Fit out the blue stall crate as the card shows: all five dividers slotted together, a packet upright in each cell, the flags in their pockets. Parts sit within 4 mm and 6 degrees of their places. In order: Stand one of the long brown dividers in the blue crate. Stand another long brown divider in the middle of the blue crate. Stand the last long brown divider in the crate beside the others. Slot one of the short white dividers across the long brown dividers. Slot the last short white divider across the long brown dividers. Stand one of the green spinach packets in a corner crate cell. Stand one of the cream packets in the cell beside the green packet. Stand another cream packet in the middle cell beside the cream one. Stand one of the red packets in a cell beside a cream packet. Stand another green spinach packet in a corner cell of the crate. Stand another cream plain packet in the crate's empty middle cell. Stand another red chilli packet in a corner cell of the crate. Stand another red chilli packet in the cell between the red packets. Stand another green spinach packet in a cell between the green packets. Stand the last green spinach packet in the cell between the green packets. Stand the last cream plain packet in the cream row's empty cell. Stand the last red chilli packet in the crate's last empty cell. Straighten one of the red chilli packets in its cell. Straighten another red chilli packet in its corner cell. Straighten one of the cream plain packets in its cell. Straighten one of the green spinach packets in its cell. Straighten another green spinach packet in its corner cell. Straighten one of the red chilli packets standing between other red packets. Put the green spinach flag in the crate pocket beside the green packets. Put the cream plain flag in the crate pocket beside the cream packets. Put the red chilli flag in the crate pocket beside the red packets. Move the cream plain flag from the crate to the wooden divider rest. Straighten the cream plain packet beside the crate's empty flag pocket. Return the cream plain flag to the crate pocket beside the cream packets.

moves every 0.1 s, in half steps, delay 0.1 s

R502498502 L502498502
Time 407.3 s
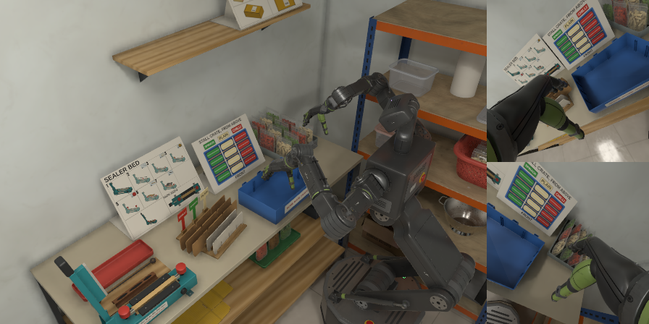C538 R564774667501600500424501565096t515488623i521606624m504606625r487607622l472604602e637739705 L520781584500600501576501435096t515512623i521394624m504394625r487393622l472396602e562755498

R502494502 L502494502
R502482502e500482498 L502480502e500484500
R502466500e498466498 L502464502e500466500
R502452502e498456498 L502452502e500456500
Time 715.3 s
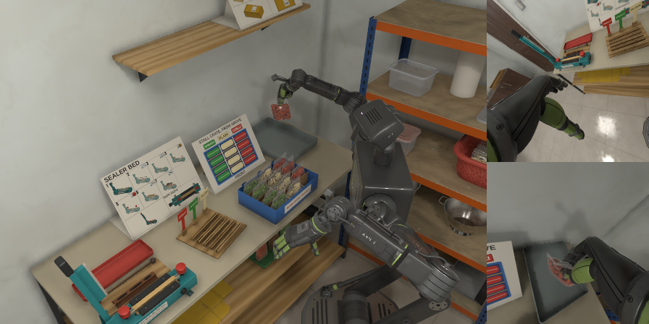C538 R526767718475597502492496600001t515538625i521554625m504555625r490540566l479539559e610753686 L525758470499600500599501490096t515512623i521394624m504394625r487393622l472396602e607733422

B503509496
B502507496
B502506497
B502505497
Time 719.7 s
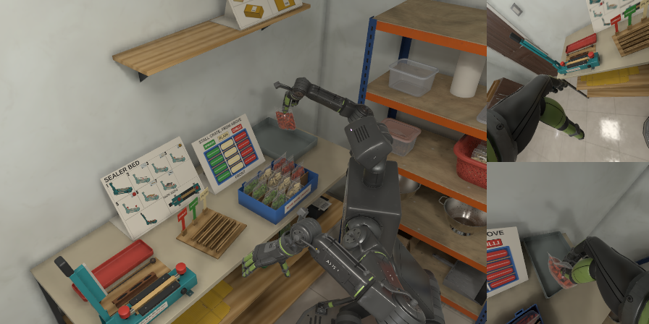C538 R531767698475597505503496600001t516538625i521554625m504554625r490540566l479539559e611753658 L502758452499600501598501479096t515512623i521394624m504394625r487393622l472396602e579733396

B501503498
B502504497
B502505497
B502506497
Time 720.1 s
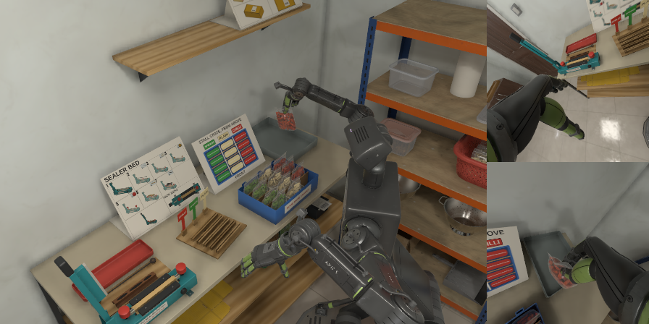C538 R531767698475597505503496600001t516538625i521554625m504554625r490540566l479539559e611753656 L501758452499600501598501478096t515512623i521394624m504394625r487393622l472396602e577733395

B502507497
B502507496
B503508496
B503508495
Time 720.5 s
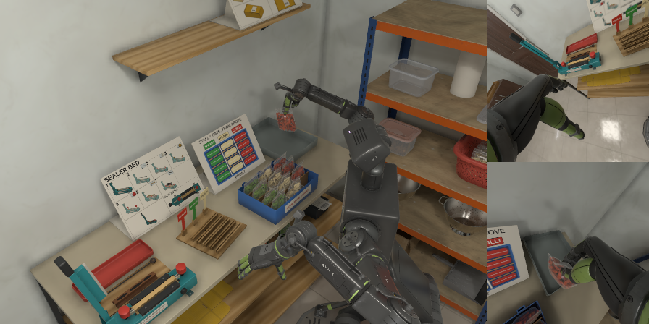C538 R532767696475597505504496600001t516538625i521554625m504554625r490540566l479539559e611753654 L499758450499600501597501478096t515512623i521394624m504394625r487393622l472396602e574733392

B503509495
B503509495
B503510495
B503510495
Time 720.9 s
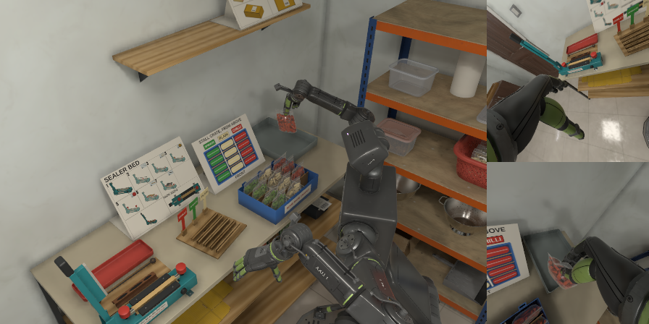C538 R532767693475597506506496600001t516538625i521554625m504554625r490540566l479539559e611753650 L496758448499600501597501476096t515512623i521394624m504394625r487393622l472396602e570733389

B504510495
B504510494
B503510494
B503510495
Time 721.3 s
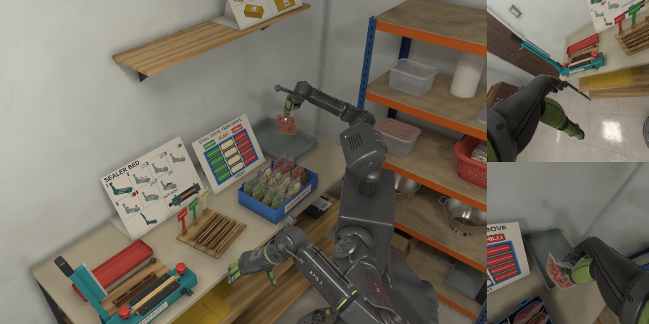C538 R532767690475597506508496600000t516538625i521554625m504554625r490540566l479539559e610753646 L492758445499600501597501474096t515512623i521394624m504394625r487393622l472396602e566733386

B503510495
B503509495
B503509495
B503508495
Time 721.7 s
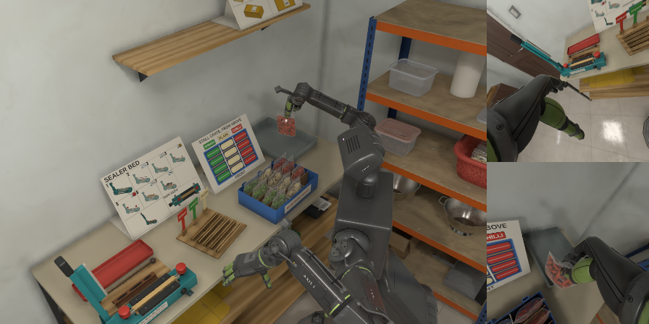C538 R533767687476597507509496599000t516538625i521554625m504554625r490540566l479539559e610753641 L488758443499600501596501473096t515512623i521394624m504394625r487393622l472396602e561733382

B503508496
B503508496
B502507496
B502506497
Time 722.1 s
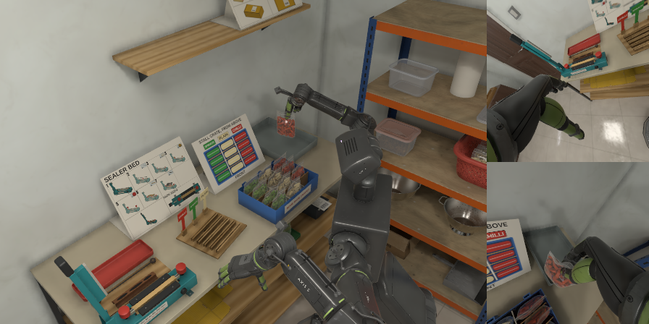C538 R533767685476597507511496599000t516538625i521554625m504554625r490540566l479539559e609753638 L485758442499600501596501472096t515512623i521394624m504394625r487393622l472396602e557733380

B502505497
B502504497
B501503498
B501503499
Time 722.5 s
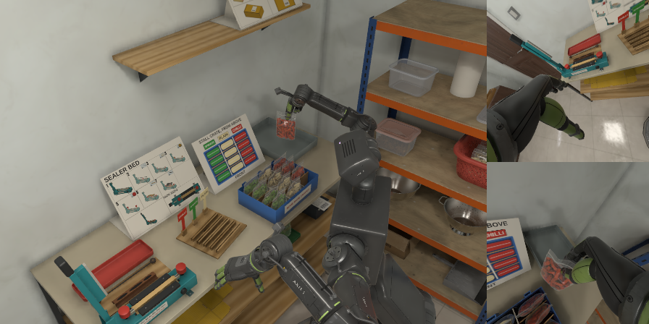C538 R533767683476597507512496599000t515539624i521554625m504553625r490540566l479539559e609753636 L483758440499600501596501471096t515512623i521394624m504394625r487393622l472396602e554733378

hold
hold
hold
hold
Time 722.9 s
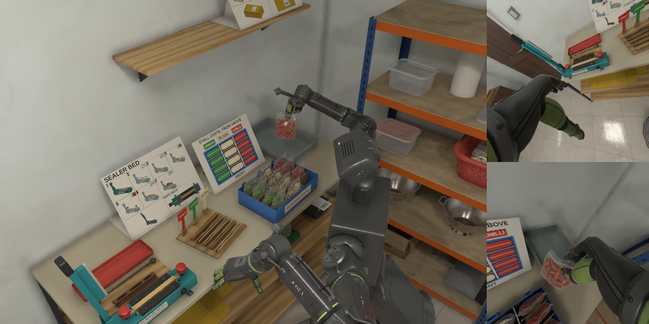C538 R533767683476597507512496599000t515539624i521554625m504553624r490540566l479539559e609753635 L482758440500600501596501470096t515512623i521394624m504394625r487393622l472396602e554733377

hold
B500501500
hold
B500501499
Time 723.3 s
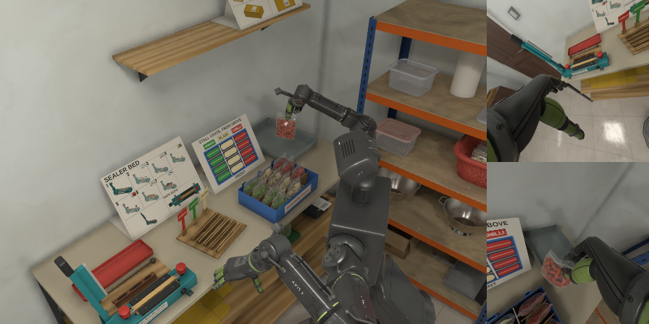C538 R533767683476597507512496599000t515539624i521554625m504553624r490540566l479539559e609753635 L483758440499600501596501470096t515512623i521394624m504394625r487393622l472396602e554733377

B501502499
B501502499
B501502499
B501503498
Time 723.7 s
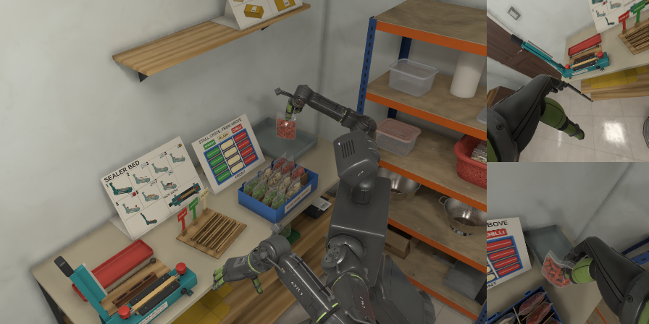C538 R533767682476597507512496599000t515539624i521554625m504553624r490540566l479539559e609753634 L482758440499600501595501470096t515512623i521394624m504394625r487393622l472396602e553733377

B501503498
B501503498
B501503498
B501504498
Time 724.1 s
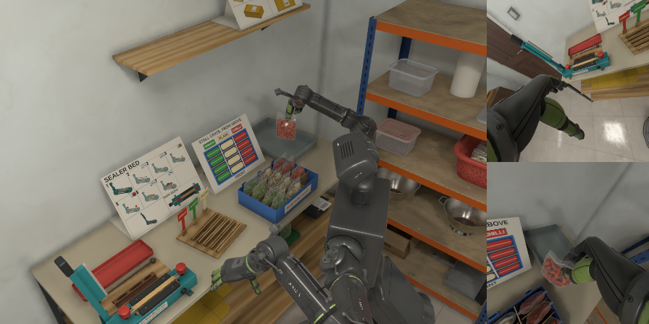C538 R533767681476597507513496599000t515539624i521554625m504553624r490540566l479539559e609753633 L481758439499600501595501470096t515512623i521394624m504394625r487393622l472396602e551733376

B501504498
B502504498
B502505498
B501505497
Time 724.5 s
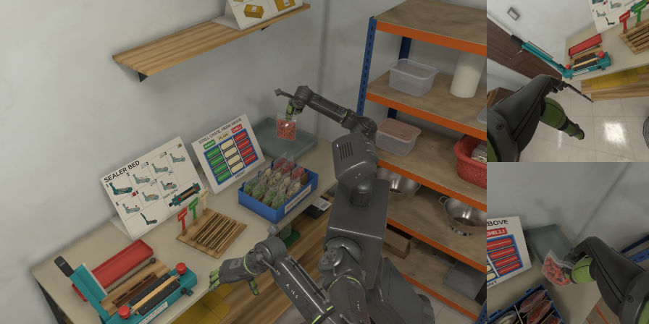C538 R533767680476597507513496599000t515539624i521554625m504553624r490540566l479539559e609753632 L479758438499600501595501469096t515512623i521394624m504394625r487393622l472396602e550733375

B501505497
B502505497
B502505498
B502505498
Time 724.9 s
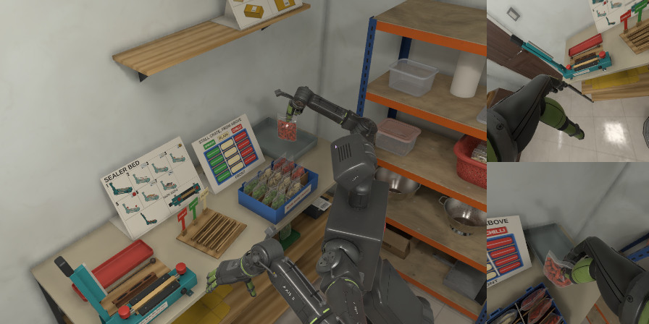C538 R534767679476597508514496599000t515539624i521554625m504553624r490540566l479539559e608753629 L478758437499600501595501468096t515512623i521394624m504394625r487393622l472396602e547733373

B502505497
B502505497
B501505497
B501505497
